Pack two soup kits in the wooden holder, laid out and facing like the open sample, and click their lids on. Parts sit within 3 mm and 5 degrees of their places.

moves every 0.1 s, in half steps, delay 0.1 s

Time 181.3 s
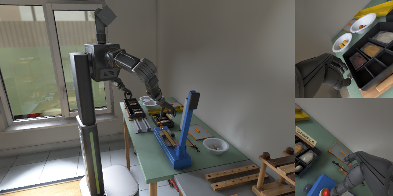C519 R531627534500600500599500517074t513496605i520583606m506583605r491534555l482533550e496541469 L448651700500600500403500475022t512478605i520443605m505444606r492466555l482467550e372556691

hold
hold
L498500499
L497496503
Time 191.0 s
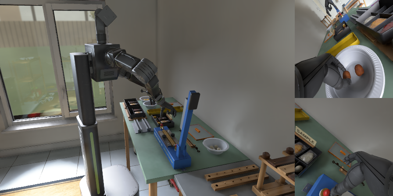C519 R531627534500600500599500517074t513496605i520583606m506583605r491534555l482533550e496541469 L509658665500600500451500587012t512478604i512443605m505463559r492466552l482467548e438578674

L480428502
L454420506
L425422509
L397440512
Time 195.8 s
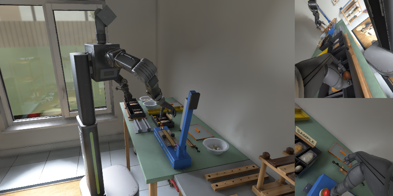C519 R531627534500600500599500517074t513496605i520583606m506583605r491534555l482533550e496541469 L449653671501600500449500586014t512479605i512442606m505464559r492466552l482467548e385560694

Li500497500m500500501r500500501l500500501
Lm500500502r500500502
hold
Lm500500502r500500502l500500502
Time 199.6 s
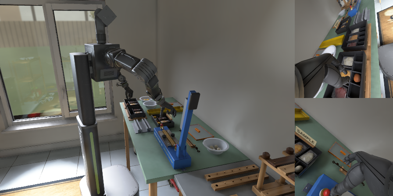C519 R531627534500600500599500517074t513496605i520583606m506583605r491534555l482533550e496541469 L452643673488599502412489546000t513471604i514453605m505463561r492466554l482467549e381552696

L495510496504452508500t500501501i500497501m500500502
L497512497506452508500
L497512497506452508500
L497514497506454508500
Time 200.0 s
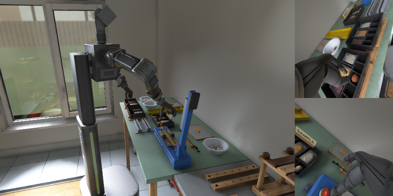C519 R531627534500600500599500517074t513496605i520583606m506583605r491534555l482533550e496541469 L451644672483599500404484522002t513472604i514451605m505463562r492466555l482467550e380554695

L498514499504454508500
L499518497504458508500
L498526499503466505500
L496534499503476505500
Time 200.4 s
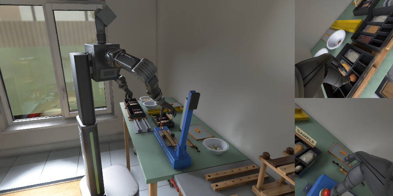C519 R531627534500600500599500517074t513496605i520583606m506583605r491534555l482533550e496541469 L451646672479598498402479497002t513471605i514451606m505463562r492466555l482467550e380557694

L498536499501486503500
L498534499
L498526499
L498518499500498500500
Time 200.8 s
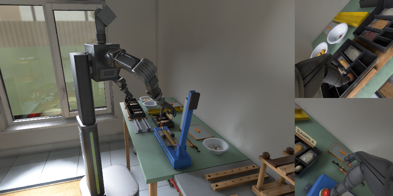C519 R531627534500600500599500517074t513496605i520583606m506583605r491534555l482533550e496541469 L451651672477597496404477486002t513471605i514451606m505463562r492466555l482467550e381561692

L496512499500490500500
L496506499500482500500
L496504501503474499500e498500499
L496504501501472498500
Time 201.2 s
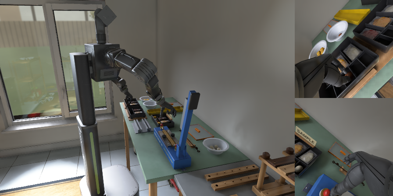C519 R531627534500600500599500517074t513496605i520583606m506583605r491534555l482533550e496541469 L451653672477597495405476482002t513471605i514451606m505463562r492466555l482467550e381563692

hold
L498504499500488500500
L498500499
L498496499
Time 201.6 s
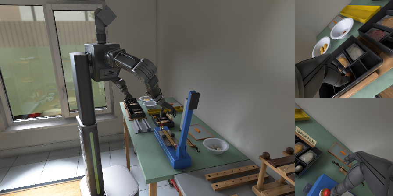C519 R531627534500600500599500517074t513496605i520583606m506583605r491534555l482533550e496541469 L451653672478597493407477470002t513471605i514451606m505463562r492466555l482467550e381563692

L496480499
L497464501501500498500
L501450509504500489500
L504446518507500479500
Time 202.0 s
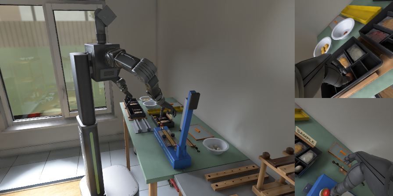C519 R531627534500600500599500517074t513496605i520583606m506583605r491534555l482533550e496541469 L451651672478597493408477469002t513471605i514451606m505463562r492466555l482467550e381562692

L509454524509500472500
L508464526510500470500
L508476522509502473500
L505484516506502481500
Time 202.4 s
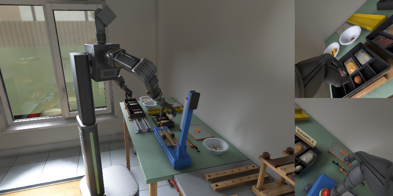C519 R531627534500600500599500517074t513496605i520583606m506583605r491534555l482533550e496541469 L452643675491600497406490469002t513471605i514451606m505463562r492466555l482467550e376556693

L503492509504502489500
hold
hold
hold
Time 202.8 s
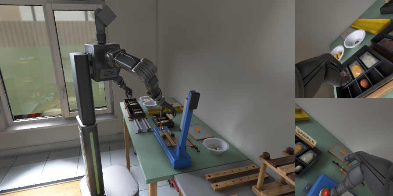C519 R531627534500600500599500517074t513496605i520583606m506583605r491534555l482533550e496541469 L454641677499600500405499469002t513471605i514451606m505463562r492466555l482467550e374554693

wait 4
L499504496t500505500i499495500
L501508490501498498500t500510500i499489500
L503512484t500510500i499489500
L507516479
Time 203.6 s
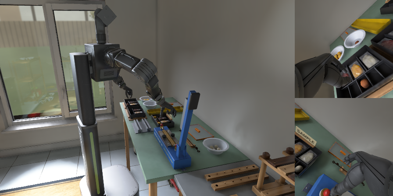C519 R531627534500600500599500517074t513496605i520583606m506583605r491534555l482533550e496541469 L454641677499600500405500469008t513475605i513446606m505463562r492466555l482467550e374555693

L508518475498500499500
L509522472
L509528472
L508532475
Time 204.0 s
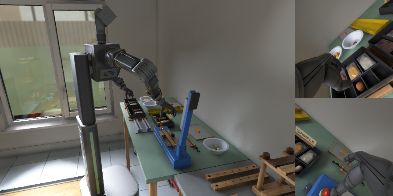C519 R531627534500600500599500517074t513496605i520583606m506583605r491534555l482533550e496541469 L455643674500600500405500469018t513482605i513439606m505463562r492466555l482467550e376558692

L506536483501500498500
L501534490
L500532494
L499526497
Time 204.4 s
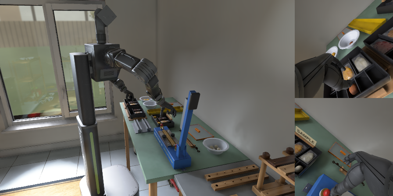C519 R531627534500600500599500517074t513496605i520583606m506583605r491534555l482533550e496541469 L456649670500600500405500469018t513482605i513439606m505463562r492466555l482467550e377564690

L498522499
L498516499
L497512501
L497510501
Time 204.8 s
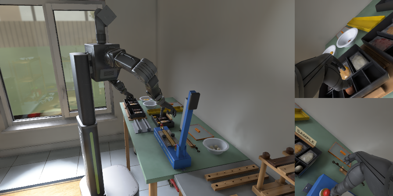C519 R531627534500600500599500517074t513496605i520583606m506583605r491534555l482533550e496541469 L456652670501600500405501469018t513482605i513439606m505463562r492466555l482467550e378566689

L497508503
hold
L497506503t500501500
L496506505
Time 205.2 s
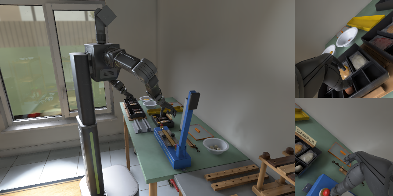C519 R531627534500600500599500517074t513496605i520583606m506583605r491534555l482533550e496541469 L456653670501600500405501469018t513482605i513439606m505463562r492466555l482467550e378566689

hold
hold
L497504501t498502500
L498500499
L498486499
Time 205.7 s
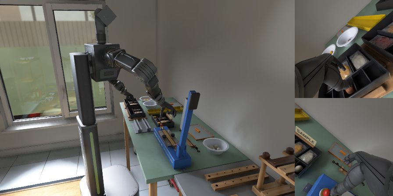C519 R531628534500600500599500517074t513496605i520583606m506583605r491534555l482533550e496541469 L456653671500600500405500469018t514482604i513439606m505463562r492466555l482467550e378566689

L497470501
L493450508t499500500
L490442518t500499500
L486446523
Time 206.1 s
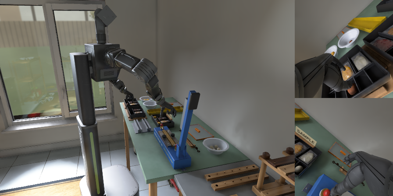C519 R531627534500600500599500517074t513496605i520583606m506583605r491534555l482533550e496541469 L456649671501600500405501469020t512483604i513439606m505463562r492466555l482467550e377564690

L488460523t501499500
L490478518
L495490509
hold
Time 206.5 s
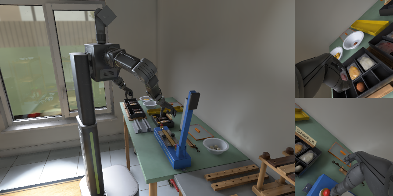C519 R531627534500600500599500517074t513496605i520583606m506583605r491534555l482533550e496541469 L454641675501600500405501469019t512483604i513439606m505463562r492466555l482467550e374556692

hold
hold
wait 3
L504504499500506500500t500502500i500498500
L511504497500512500500
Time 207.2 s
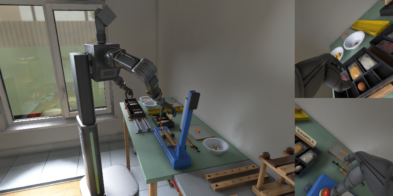C519 R531627534500600500599500517074t513496605i520583606m506583605r491534555l482533550e496541469 L454641675501600500405501469019t513483604i513439606m505463562r492466555l482467550e374556692

L523504495500522500500
L532506492500530500500
L541506490500538500500
L547508490500544500500
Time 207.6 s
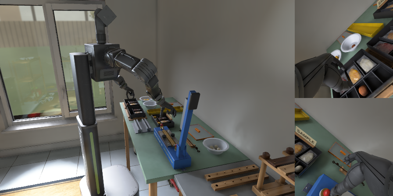C519 R531627534500600500599500517074t513496605i520583606m506583605r491534555l482533550e496541469 L458641674500600500402500480022t512484604i513437606m505463562r492466555l482467550e376557692

L552508488500548500500
L554508489500550500500e558498517
L557508487500550500500
L556506489500550500500
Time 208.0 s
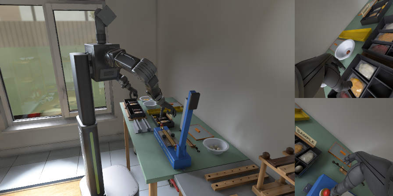C519 R531627534500600500599500517074t513496605i520583606m506583605r491534555l482533550e496541469 L466643672500600500400500507022t512484604i513437606m505463562r492466555l482467550e383559694

L556506489500550500500
L554506489501550498500
L554508489501550498500
L556508491501550498500
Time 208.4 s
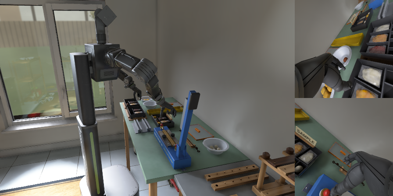C519 R531627534500600500599500517074t513496605i520583606m506583605r491534555l482533550e496541469 L476644671500600500406500534022t512484604i513437606m505463562r492466555l482467550e395557697

L556506491500550500500
L556506491500550500500
L557506487500550500500
L555506487498550499500
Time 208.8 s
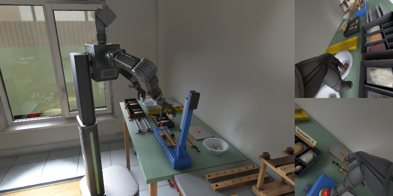C519 R531627534500600500599500517074t513496605i520583606m506583605r491534555l482533550e496541469 L485645670500600500419499558022t512484604i513437606m505463562r492466555l482467550e408557697

L555506487498550499500
L553506486499550497500e570522475
L549506487501546498500e570522473
L544506489501540498500e564514473
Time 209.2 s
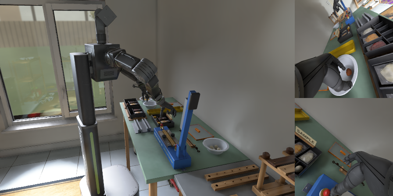C519 R531627534500600500599500517074t513496605i520583606m506583605r491534555l482533550e496541469 L494646667500600499438500578022t512484604i513437606m505463562r492466555l482467550e418562693

L534504492500532500500
L523504495500522500500
L513502498500514500500
hold
